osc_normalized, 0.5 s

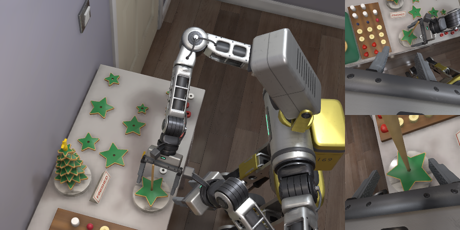R 446 110 83, 23 63 -74, 94 -34 0, 106. L 375 258 358, 43 -38 -82, -66 -75 0, 55. Base. Camera 483 806 1564, -5 -55 -84, -100 0 6

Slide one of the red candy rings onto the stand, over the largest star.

[-0.096, -0.276, 0.184, 0.013, -0.003, 0.000, -0.32, 0.000, 0.000, 0.000, 0.000, 0.000, 0.000, -0.01, 0.000, 0.000, 0.000]
